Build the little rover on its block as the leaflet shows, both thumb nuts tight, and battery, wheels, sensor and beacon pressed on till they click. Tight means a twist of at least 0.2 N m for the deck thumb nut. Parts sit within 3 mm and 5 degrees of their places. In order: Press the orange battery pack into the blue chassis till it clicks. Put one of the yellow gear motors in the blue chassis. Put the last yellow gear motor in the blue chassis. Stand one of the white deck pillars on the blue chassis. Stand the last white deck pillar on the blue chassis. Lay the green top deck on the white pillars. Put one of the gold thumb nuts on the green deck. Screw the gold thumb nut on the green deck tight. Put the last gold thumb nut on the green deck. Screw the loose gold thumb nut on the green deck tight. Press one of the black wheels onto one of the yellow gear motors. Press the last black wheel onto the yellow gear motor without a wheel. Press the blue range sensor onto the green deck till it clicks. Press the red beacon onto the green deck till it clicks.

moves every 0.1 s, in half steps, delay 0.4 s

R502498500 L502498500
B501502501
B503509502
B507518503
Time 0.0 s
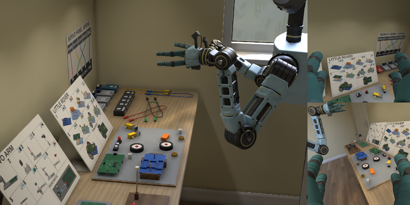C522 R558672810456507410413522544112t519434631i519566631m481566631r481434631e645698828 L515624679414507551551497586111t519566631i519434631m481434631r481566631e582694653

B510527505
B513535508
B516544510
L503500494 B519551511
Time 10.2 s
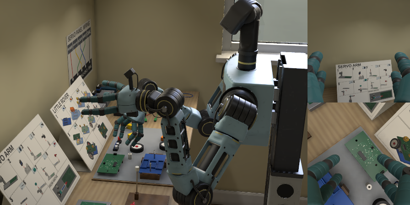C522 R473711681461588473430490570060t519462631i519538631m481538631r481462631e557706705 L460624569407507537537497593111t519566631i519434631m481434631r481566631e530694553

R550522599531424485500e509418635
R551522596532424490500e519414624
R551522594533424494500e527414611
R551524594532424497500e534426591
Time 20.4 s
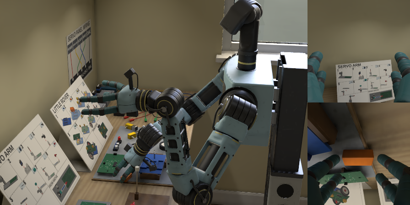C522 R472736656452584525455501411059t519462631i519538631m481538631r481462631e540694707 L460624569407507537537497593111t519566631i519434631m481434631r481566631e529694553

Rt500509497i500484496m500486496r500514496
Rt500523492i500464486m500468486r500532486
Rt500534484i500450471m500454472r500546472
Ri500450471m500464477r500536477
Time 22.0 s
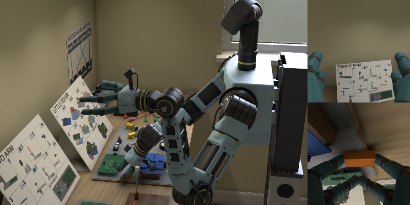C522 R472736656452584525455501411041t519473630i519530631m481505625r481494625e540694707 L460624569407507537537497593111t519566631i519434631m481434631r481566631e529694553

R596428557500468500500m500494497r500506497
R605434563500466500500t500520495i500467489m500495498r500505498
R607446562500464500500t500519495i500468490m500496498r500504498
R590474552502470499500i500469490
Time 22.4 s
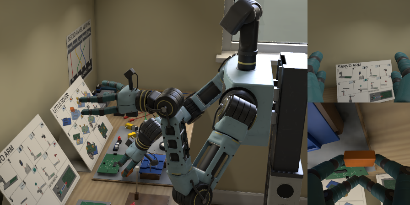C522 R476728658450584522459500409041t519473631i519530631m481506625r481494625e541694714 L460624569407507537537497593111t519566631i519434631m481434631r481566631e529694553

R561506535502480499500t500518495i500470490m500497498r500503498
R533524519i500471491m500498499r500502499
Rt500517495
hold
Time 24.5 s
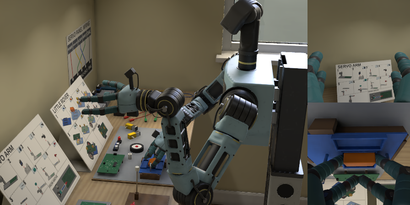C522 R498730671446584508485499401041t518472630i519530631m481506625r481493625e557694737 L460624569407507537537497593111t519566631i519434631m481434631r481566631e530694553

hold
hold
Rt500521494i500468489m500495497r500505497
hold
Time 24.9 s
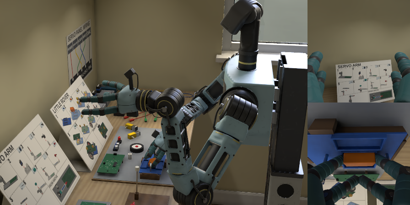C522 R497730671447584508485500401041t518472630i519530631m481506625r481494625e557694737 L460624569407507537537497593111t519566631i519434631m481434631r481566631e530694553

R503502500t500519495i500469490m500496498r500504498
R503498500
hold
hold
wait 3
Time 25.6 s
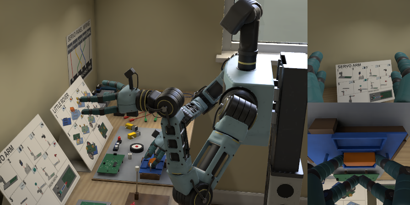C522 R498729671446584508485500401041t518472631i519530631m481506625r481494625e557694736 L460624569407507537537497593111t519566631i519434631m481434631r481566631e529694553

hold
hold
Rt500514497i500478495m500497499r500503499
Rt500504499i500493499m500499500r500501500
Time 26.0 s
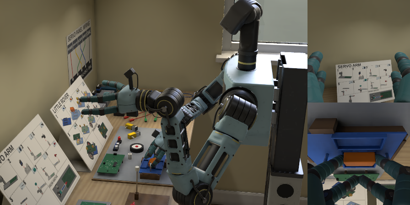C522 R498729671446584508485500401041t518472631i519530631m481506625r481494625e557694736 L460624569407507537537497593111t519566631i519434631m481434631r481566631e529694553

Rt500499500i500501500m500501500r500499500
Rt500497500i500503500m500503500r500497500
Rt500495500i500505500m500507501r500493501
Rt500490500i500509500m500521504r500479504
Rt500492501i500507500m500522505r500478505
Rt500498500i500501500m500520504r500481504
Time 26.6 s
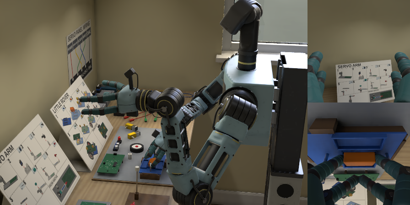C522 R498729671446584508485500401045t518471631i519532631m481507626r481493626e557694736 L460624569407507537537497593111t519566631i519434631m481434631r481566631e529694553

Rt500502500i500497500m500512502r500488502
Ri500496500m500507501
R501496502r500496500
R498488501
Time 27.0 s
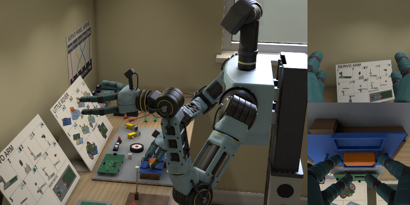C522 R498729671446584508485500401061t518462631i519539631m481525630r481475630e557694736 L460624569407507537537497593111t519566631i519434631m481434631r481566631e529694553

R497478500
R497470500
R497470500
R498478501
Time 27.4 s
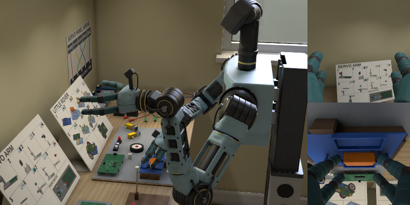C522 R498729671446584508485500401055t518464631i519535631m481534631r481466631e557694736 L460624569407507537537497593111t519566631i519434631m481434631r481566631e529694553

R500488500500498500500
hold
Rt500507500i500493500m500493500r500507501
Rt500512500i500488500m500488500r500512501
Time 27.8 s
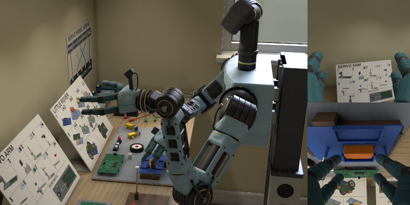C522 R497725671446584508485500401054t518464631i519535631m481534631r481465631e555694736 L460624569407507537537497593111t519566631i519434631m481434631r481566631e529694553

Rt500512500i500488500m500488500r500512500
Rt500512500i500488500m500488500r500512500
Rt500506499i500491498m500491498r500509498
Rt500517494i500474490m500474490r500526490
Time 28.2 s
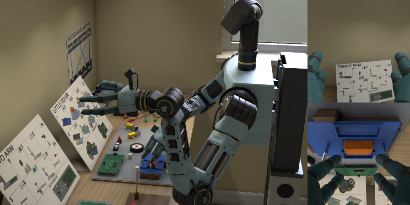C522 R497724671446584508486500401048t518468631i519532632m481532631r481468631e555693736 L460624569407507537537497593111t519566631i519434631m481434631r481566631e529694553

Rt500506498i500490497m500491497r500509497
Rt500513495i500480491m500481492r500519492
Rt500493503i500511504m500511504r500489504
hold
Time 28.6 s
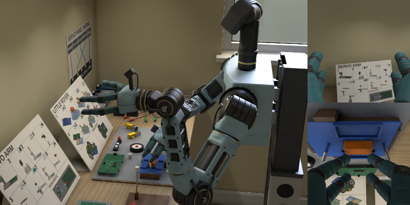C522 R497724671446584508486500401022t518481631i519519631m481518631r481481631e555693736 L460624569407507537537497593111t519566631i519434631m481434631r481566631e529694553

hold
Rm500506502r500494502
hold
Rm500501501
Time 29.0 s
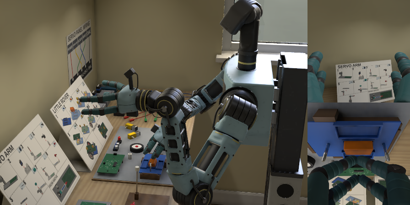C522 R497724671446584508486500401000t518490627i519505626m481507627r481493627e555693736 L460624569407507537537497593111t519566631i519434631m481434631r481566631e529694553

hold
R501504502
R501510502500502500500
R501516502
R500518500
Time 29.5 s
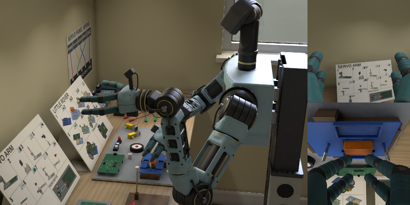C522 R497724671446584508486500401020t518482631i519518631m481518631r481482631e555693736 L460624569407507537537497593111t519566631i519434631m481434631r481566631e529694553

R500518500
R500522503m500498499r500501500
Rt501504499i500495499m500492497r500506498
Rt501508498i500490497m500487495r500513496
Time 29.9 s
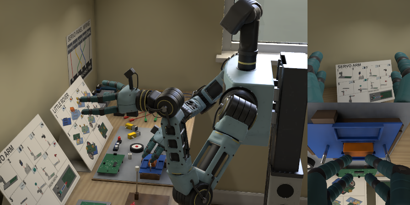C522 R497725671446584508485500401019t518482631i519517630m481518631r481482631e555693736 L460624569407507537537497593111t519566631i519434631m481434631r481566631e529694553

R501514504t501512496i500484494m500482493r500518493
R501504504r500514494
R502498503i500487496m500494497r500506497
Rt501501501i500496500m500500501r500501500
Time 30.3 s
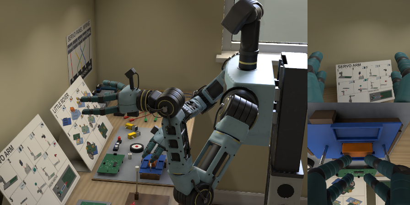C522 R496725671446584508485499401018t518482630i519516629m481512629r481487629e555694736 L460624569407507537537497593111t519566631i519434631m481434631r481566631e530694553

Rt501490504i500513506m500512504r500488504
Rm500512504
R503498500t500491503r500490503
Rt500493502
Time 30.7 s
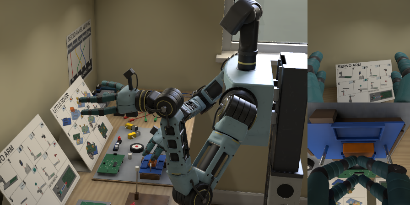C522 R496726671447584508485500401000t518491627i519504625m481506627r481493627e555694736 L459625569407507537537497593111t519566631i519434631m481434631r481566631e529694553

R502502503t500494502
R502508503
R502516503i500501500
R502522503
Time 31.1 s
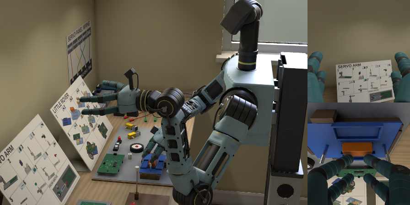C522 R496725671447584508485500401017t518483631i519517631m481517631r481483631e555694736 L460624569407507537537497593111t519566631i519434631m481434631r481566631e529694553

R502528503i500502500
R502530503i500502501
hold
R503526505t502497502i500503502
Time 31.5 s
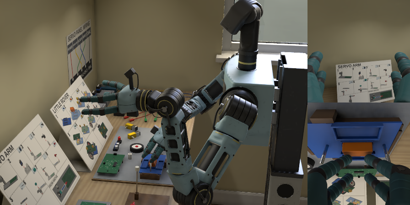C522 R496725671446584508485500401019t518482631i519517631m481518631r481482631e555694736 L460624569407507537537497593111t519566631i519434631m481434631r481566631e529694553

R503520505
R503510505i500504503
R503502505i500504503
R503500505500500500500t503497501i500504503
hold
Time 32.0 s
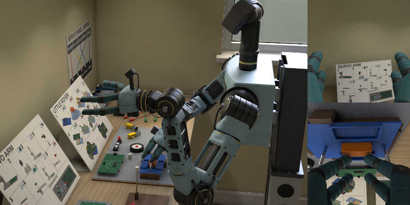C522 R496725671446584508484499401019t517481631i519516630m481518631r481482631e555694736 L460624569407507537537497593111t519566631i519434631m481434631r481566631e530694553

Ri500504502
Ri500503501
hold
hold
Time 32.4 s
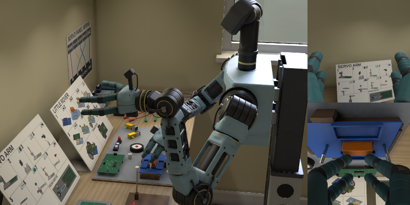C522 R496725671446584508485500401020t519482632i519518632m481518631r481482631e555694736 L460624569407507537537497593111t519566631i519434631m481434631r481566631e529694553

Ri500501499
R501504502t501498500
R500504503t500498500i500500499
R497504502i500498499
R497504502
R497504502
Rt500499501
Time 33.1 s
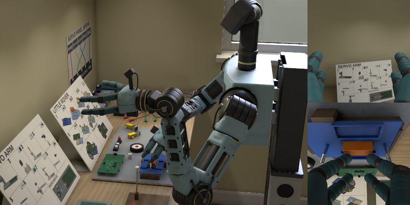C522 R496725671446584508485500401023t519481631i519520632m481518631r481482631e555694736 L460624569407507537537497593111t519566631i519434631m481434631r481566631e529694553

hold
hold
hold
R498504501
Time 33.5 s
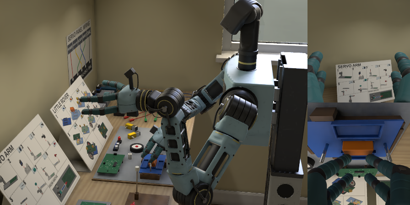C522 R496725671446584508484500401021t519481631i519519631m481518631r481482631e555694736 L460624569407507537537497593111t519566631i519434631m481434631r481566631e529694553

R497504502
hold
R497504502t499500500
R497502502
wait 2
Rt501500500
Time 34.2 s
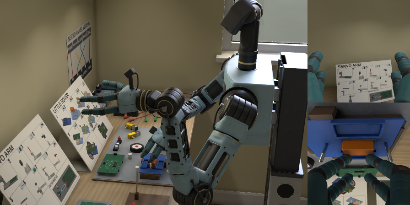C522 R495725671446584508484500401021t519481631i519519631m481518631r481482631e555693736 L460624569407507537537497593111t519566631i519434631m481434631r481566631e529694553

hold
Ri500499500
R507496500t500501500
R516490499
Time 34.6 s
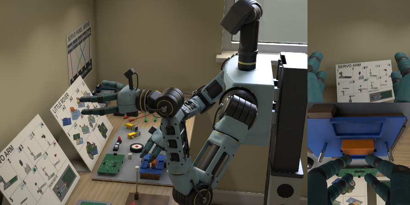C522 R494726672446584508484500401021t518481631i519518631m481518631r481482631e555693736 L460624569407507537537497593111t519566631i519434631m481434631r481566631e529694553

R527486496
R534488496
R534496496
R529502497i500501500
R520506498
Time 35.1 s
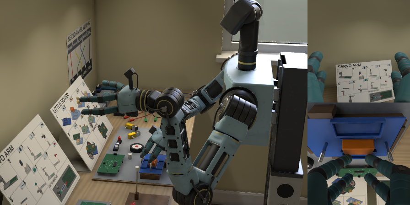C522 R495725671446584508485500401019t519482631i519518631m481518631r481482631e555693736 L460624569407507537537497593111t519566631i519434631m481434631r481566631e529694553

R509508499
R501510502
R494508502
R494506502
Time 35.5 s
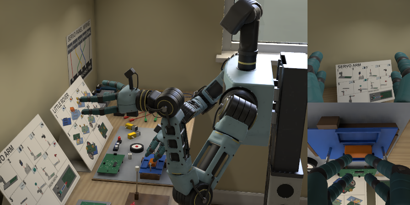C522 R500724671446584508485500401019t518482631i519518631m481518631r481482631e557694736 L460624569407507537537497593111t519566631i519434631m481434631r481566631e529694553

R494506502
Rt500499500
hold
hold
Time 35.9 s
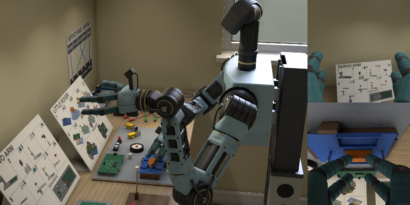C522 R501725670446584508484500401020t518482631i519518631m481518631r481482631e557694736 L460624569407507537537497593111t519566631i519434631m481434631r481566631e529694553

hold
Ri500500501
hold
hold
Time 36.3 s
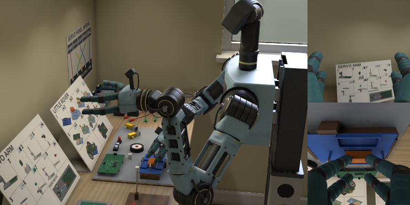C522 R501725670447584508484500401020t519482631i519518631m481518631r481482631e557694736 L460624569407507537537497593111t519566631i519434631m481434631r481566631e529694553

R495498503
R492490503
R486488505
R482492505
R485504503
R488514504
R495520503
R498524504
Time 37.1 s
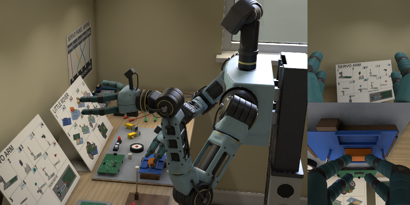C522 R499724671447584508485500401019t519482631i519517631m481518631r481482631e556694736 L460624569407507537537497593111t519566631i519434631m481434631r481566631e529694553

R498524504t500501500
Ri500502500
R497504502i500502501
R497494502t501500501i500502501
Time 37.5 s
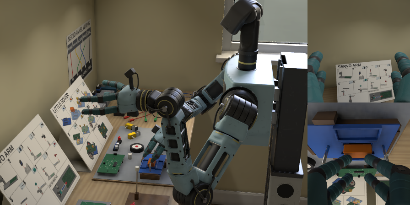C522 R497725671446584508484499401019t518482631i519517631m481518631r481482631e556694736 L460624569407507537537497593111t519566631i519434631m481434631r481566631e529694553

R498492501i500502501
Ri500502501
Ri500501500
Ri500499500
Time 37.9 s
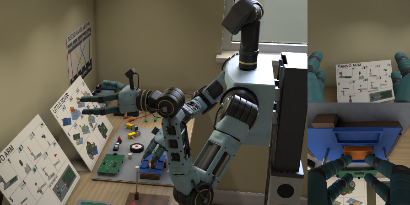C522 R497726671447584508484499401018t518483631i519517630m481518631r481482631e556694736 L460624569407507537537497593111t519566631i519434631m481434631r481566631e529694553

hold
hold
R501474502
R500454507500496497500t499495499i500505500m500506500r500495500
